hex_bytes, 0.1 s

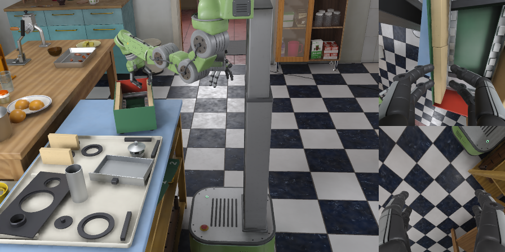R 147 980 2288, 0 100 0, -76 0 -65, 126, tips 18 -74 147, 18 74 147, -18 74 147, -18 -74 147. L -276 813 1924, 29 96 6, -95 29 -11, 31, tips 18 24 146, 18 -23 146, -18 -23 146, -18 23 146. Base. Camera 1756, -3 49 87, 100 5 0

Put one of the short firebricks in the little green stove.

80080080080080080000080080080080080080080080080080080080085187D75F7F07FD798B37800800800800800800800800800800800800800800800
